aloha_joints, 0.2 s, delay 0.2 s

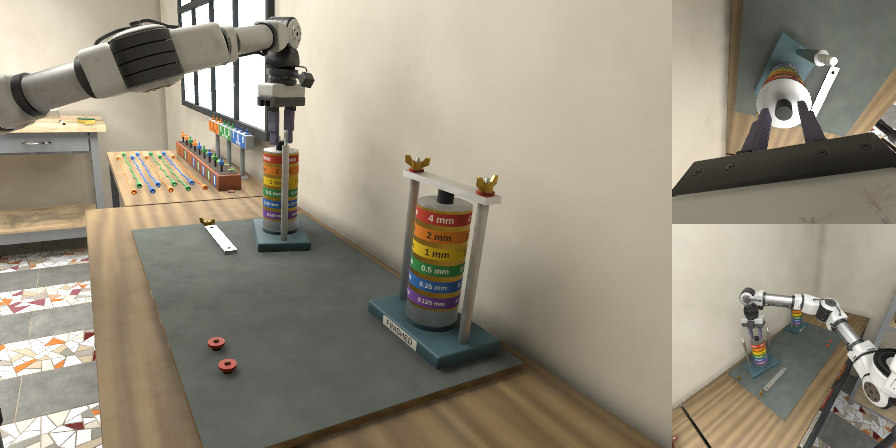R joints 21 108 -85 73 -74 99 -80, 806 176 1113, 0 0 -100, -71 -70 0, 38. Torso joints 674. Base. Camera 698 -916 1264, 21 93 -30, 98 -20 5
[0.371, 1.884, -1.490, 1.280, -1.292, 1.732, -1.405, 0.34, 0.674, 0.000, 0.000, 0.000]

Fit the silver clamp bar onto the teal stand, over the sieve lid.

[0.445, 1.912, -1.440, 1.437, -1.247, 1.736, -1.307, 0.34, 0.674, 0.000, 0.000, 0.000]
